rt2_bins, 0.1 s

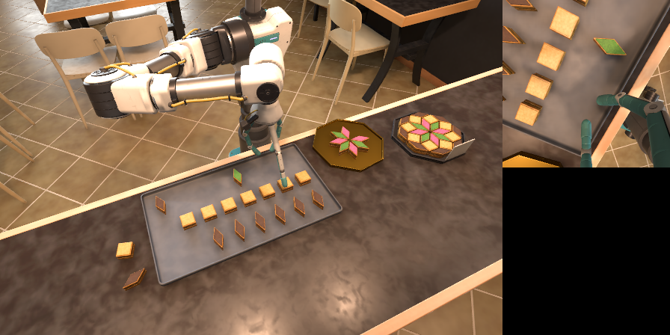R 427 -168 77, 0 1 -100, -99 13 0, 111, tips 0 -138 177, 21 12 200, -21 12 200. Base. Camera 950 -452 721, -59 26 -77, 44 90 -4

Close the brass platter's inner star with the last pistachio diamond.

0 128 112 124 128 128 131 93 128 128 128 128 128 128 128 128 128 128 128 128
